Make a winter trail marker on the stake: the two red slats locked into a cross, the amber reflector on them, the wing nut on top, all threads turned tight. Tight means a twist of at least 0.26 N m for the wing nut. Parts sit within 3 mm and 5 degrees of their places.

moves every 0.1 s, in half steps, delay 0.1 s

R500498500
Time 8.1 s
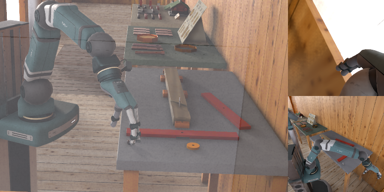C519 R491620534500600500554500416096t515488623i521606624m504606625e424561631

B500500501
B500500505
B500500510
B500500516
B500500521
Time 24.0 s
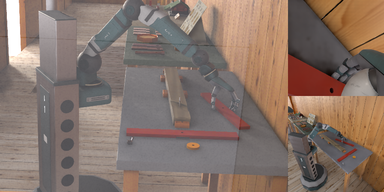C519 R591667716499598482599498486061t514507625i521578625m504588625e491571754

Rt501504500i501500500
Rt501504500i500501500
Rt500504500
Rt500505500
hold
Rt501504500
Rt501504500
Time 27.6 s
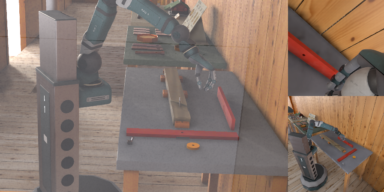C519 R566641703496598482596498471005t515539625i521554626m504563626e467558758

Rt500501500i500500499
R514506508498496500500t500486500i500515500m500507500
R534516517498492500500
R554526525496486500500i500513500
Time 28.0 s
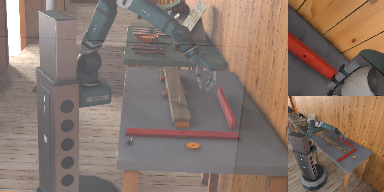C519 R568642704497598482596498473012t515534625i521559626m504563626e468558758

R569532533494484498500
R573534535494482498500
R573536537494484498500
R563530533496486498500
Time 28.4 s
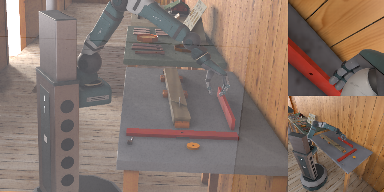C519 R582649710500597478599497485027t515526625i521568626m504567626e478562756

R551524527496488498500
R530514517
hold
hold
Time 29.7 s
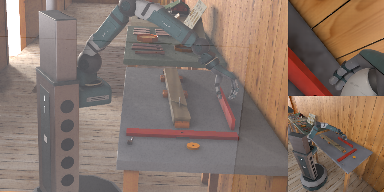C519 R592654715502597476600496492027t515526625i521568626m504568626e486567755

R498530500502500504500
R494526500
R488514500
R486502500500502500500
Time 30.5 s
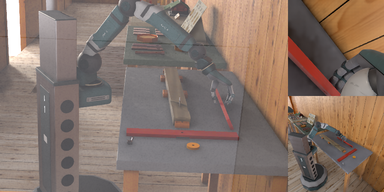C519 R588660715500597476600497491027t515526625i521568626m504568626e486567755

hold
hold
hold
hold
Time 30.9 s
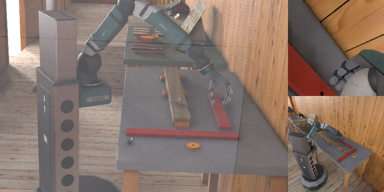C519 R586660715500597476600498491027t515526625i521568626m504568626e485566755

hold
Rt500495500i500505500m500505500
Rt500483500i500517500m500517500
Rt500483500i500517500m500517500
hold
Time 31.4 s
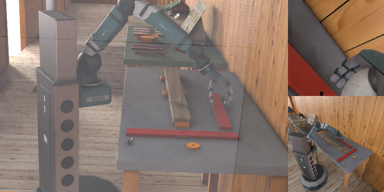C519 R586660715500597476600498491053t515513625i521581626m504581626e485566755

hold
hold
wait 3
R498502498502502500500
R498506498
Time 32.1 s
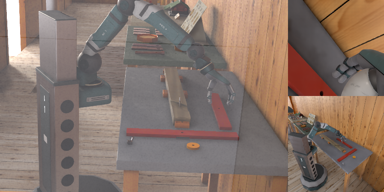C519 R586660715500597476600498491063t515508625i521585626m504586626e485566755

R500508500502502500500
R500508500502502500500
R500508498502504500500
R500508498
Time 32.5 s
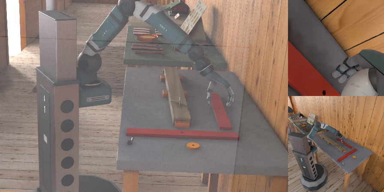C519 R586662715500597478599498489063t515508625i521585626m504586626e485567755

R500508500502502500500
R498506500502502500500
R498506498502502500500
R500508498502504500500
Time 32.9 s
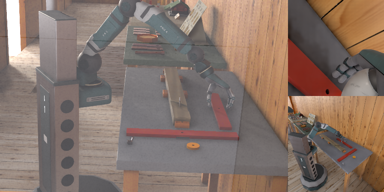C519 R586664714499598479599498487063t515508625i521585626m504586626e486568754

R500508500
R500508500502502500500
R498508500502502500500
R500506498502502500500
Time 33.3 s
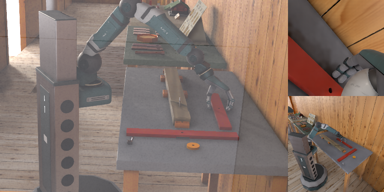C519 R586666714499598481599498485063t515508625i521585626m504586626e487568754

R500504498
R500500500
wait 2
Rt500505500i500496500m500495500
hold
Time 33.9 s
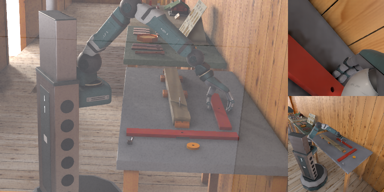C519 R586667714499598482599498484063t515508625i521586626m504585626e488569754

Ri500496500m500495500
Rt500504500i500495500m500494500
Rt500504500m500500499
Ri500495500
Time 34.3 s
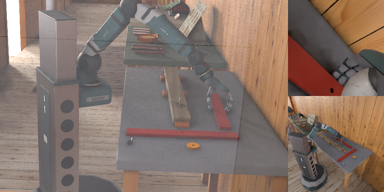C519 R586667714499598482599498484053t515512625i521581626m504579626e488569754

Rt501504500i500495500
Rt501504500i500495500
Rt500505500i500494500
Ri500494500
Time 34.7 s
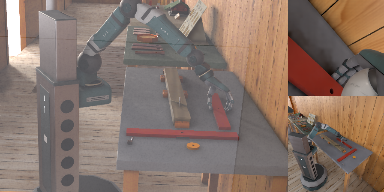C519 R586667714499598482599498484049t515515625i521577626m504581625e488569754

Rt500499500i500494500
Rt501504499i500497499m500499500
Rt501511498i500493498m500497500
Rt502518497i500490498m500495500
Ri500488498m500495499
Rt501517497i500486498m500495499
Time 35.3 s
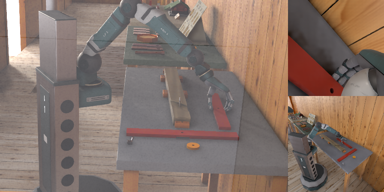C519 R586667714499598481599498484044t515518624i521575625m504579625e488569754

hold
hold
R498488498
R494470498
R492446496500502500500
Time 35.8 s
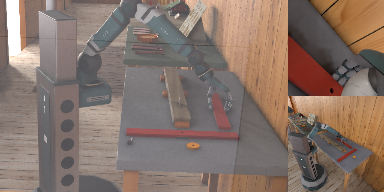C519 R586666714499598482599498484043t515518624i521575626m504578625e487568754

R490428494
R484416492500502500500
R474410486500504500500
R452424477500508500500
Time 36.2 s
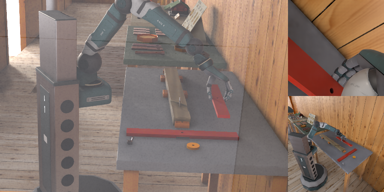C519 R583652713499598482598498483043t515518624i521575626m504578625e481564756

R431446467500512500500
R419470460500514500500
R413488456500516502500
R411496454500516502500
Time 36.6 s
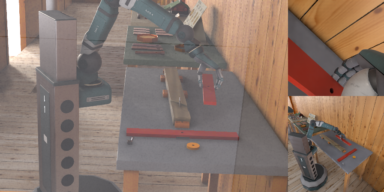C519 R570641707498598482597497475043t515518624i521575626m504578625e468558759

R413498456500516502500
R427498463500514500500
R445498471500512500500
R470498483
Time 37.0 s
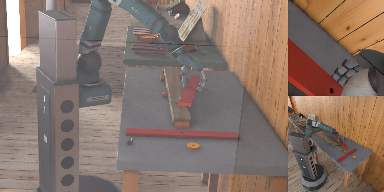C519 R552640699496598482593498464043t515518624i521575626m504578625e458555761

R488498490500502502500
hold
hold
hold
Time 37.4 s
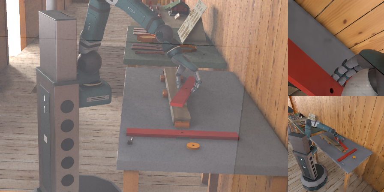C519 R548641696494598483592498461043t515518624i521575626m504578625e457554762

Rt503517497
hold
hold
hold
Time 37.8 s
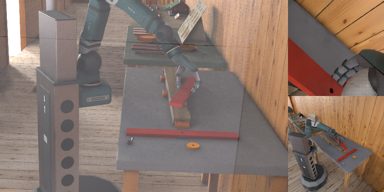C519 R548641696494598483592498461043t516518624i521575626m504578625e457554762

R482508514502504496500
R469518529504508494500
R473526527
R484530514502502498500
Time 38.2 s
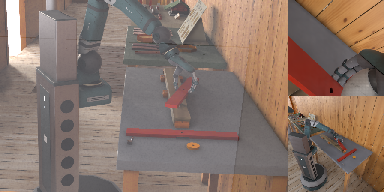C519 R544643699496599484591497458043t516518624i521575626m504578625e454554764

R494520504
R498504502
Rt500517497
hold
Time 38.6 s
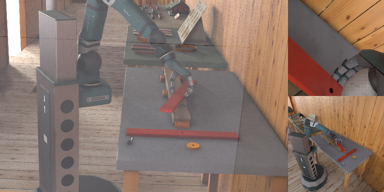C519 R542647701497599485590496457043t516518624i521575626m504578625e453553764

R500498500
R500502500
R502506500
R502508500
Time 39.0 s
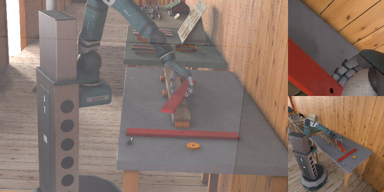C519 R542648701497599485590496457043t515518624i521574626m504578625e454554764

R500508500
R500508500
R500508500
R500508500
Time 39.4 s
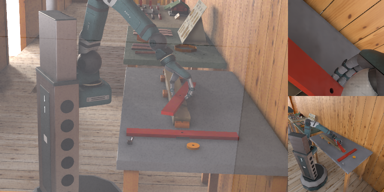C519 R543650701497599485590496457043t515518624i521574626m504578625e455554763

R500506500
R500506500500502498500
R500508500
R500508500500500500500
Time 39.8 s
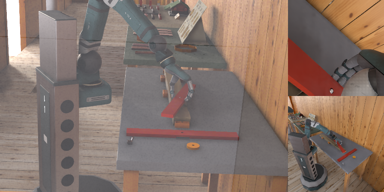C519 R543652701497599485590496457043t515518624i521574626m504578625e456554762

R500508500
R500508500
R498508500
R498508500
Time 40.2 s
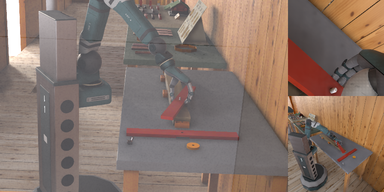C519 R543655701497599485590496457043t515518624i521574626m504578625e457554762

R500508500
R500508500
R500506500
R500502500
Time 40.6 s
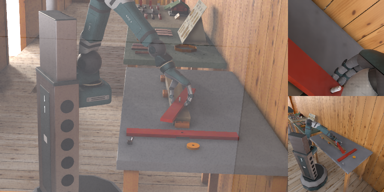C519 R543657701497599485590496457043t515518624i521574626m504578625e458555761

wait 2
Rt501509499i499493499m500498500
Rt500499500i500499500m500499500
Rt500498500i500502500m500502500
R500500500t500496500i500504500m500504500
Rt500490500i500512500m500511500
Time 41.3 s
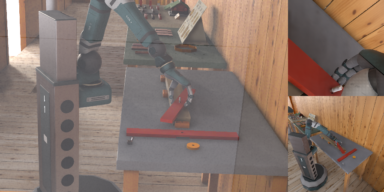C519 R543658701497599485590496457046t515516624i521576626m504578625e458555761

Rt500489500i500512499
Rt500493500i500508499m500505500
Ri500502500
R498496488498502496500m500499500
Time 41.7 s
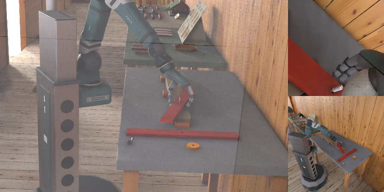C519 R543658701497599485590496457067t514506624i521588625m504588625e458555761

R491490464494508490500
R485486444490512486500
R477488436488514484500
R473492433488514486500
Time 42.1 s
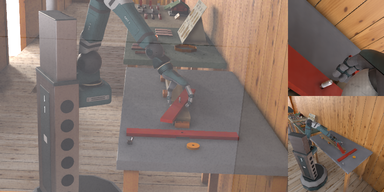C519 R541656694503598480587488453067t514506624i521588626m504588625e457555760

R473492433486514486500
R481492432488514486500
R491494432490512490500
R513496438494508494500
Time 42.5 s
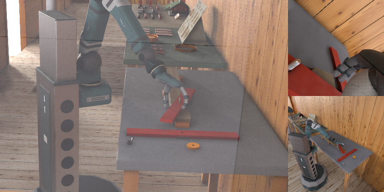C519 R537655680510595471580475445067t514506624i521587626m504587625e457555757

R539498453500504496500t501501500
R557498469502500496500
R568498483502496496500
R570498497502494496500
